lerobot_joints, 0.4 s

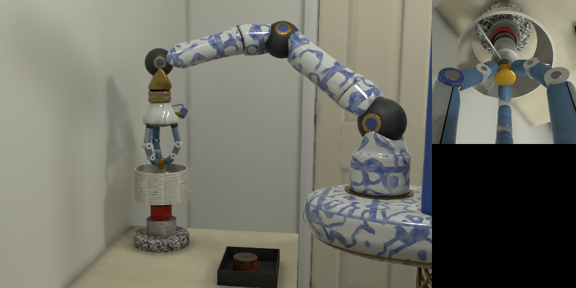R joints 23 50 52 73 -39 75 -102, 613 53 233, 0 0 -100, -65 76 0, 22, tips 0 -17 146, 17 9 146, -18 11 146. Torso joints 566. Base. Camera -10 1356 489, 33 -93 -15, -94 -34 0
{"j1.pos": 23.0, "j2.pos": 50.5, "j3.pos": 52.4, "j4.pos": 73.3, "j5.pos": -39.2, "j6.pos": 74.7, "j7.pos": -101.9, "grip.pos": 16, "thumb_x.pos": 0.0, "thumb_y.pos": -16.9, "thumb_z.pos": 146.5, "index_x.pos": 16.9, "index_y.pos": 9.1, "index_z.pos": 146.0, "middle_x.pos": -17.6, "middle_y.pos": 11.4, "middle_z.pos": 146.2, "t1.pos": 566.2, "forward.pos": 0.0, "left.pos": 0.0, "turn_left.pos": 0.0}

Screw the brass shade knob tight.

{"j1.pos": 17.3, "j2.pos": 45.9, "j3.pos": 40.0, "j4.pos": 73.4, "j5.pos": -29.4, "j6.pos": 70.8, "j7.pos": -50.9, "grip.pos": 5, "thumb_x.pos": 0.0, "thumb_y.pos": -5.0, "thumb_z.pos": 140.5, "index_x.pos": 1.2, "index_y.pos": 1.6, "index_z.pos": 138.0, "middle_x.pos": -4.5, "middle_y.pos": 1.3, "middle_z.pos": 139.7, "t1.pos": 566.3, "forward.pos": 0.1, "left.pos": 0.0, "turn_left.pos": 0.0}
